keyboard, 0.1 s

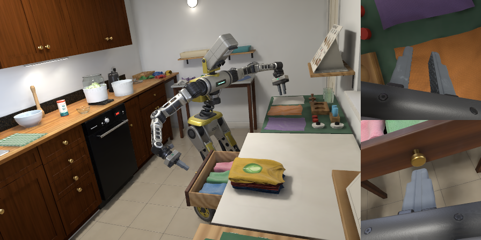R -68 737 1377, 76 53 -38, -45 0 -89, 0. L 685 536 1958, 1 90 -43, -62 34 71, 24. Base. Camera 1501, -4 31 95, 99 14 0

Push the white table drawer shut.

R> d1 f8 k1 l1
